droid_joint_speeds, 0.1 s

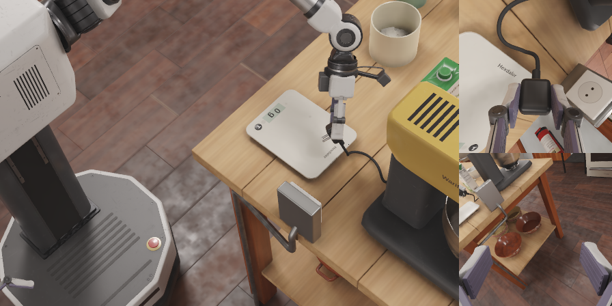R joints 157 53 125 75 -21 45, 541 -275 1099, 62 70 -36, 63 -72 -30, 96. L joints 128 37 70 13 -52 5, 648 461 990, 28 -46 -85, 62 -59 52, 35. Torso joints 664. Camera 1266 -297 2390, -45 33 -83, 71 70 -11

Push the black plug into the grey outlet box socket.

[0.00, 0.00, 0.00, 0.01, 0.00, -0.01, 0.00, -0.25, -0.27, -0.33, 0.20, -0.36, 0.74, 1.00, 0.000]
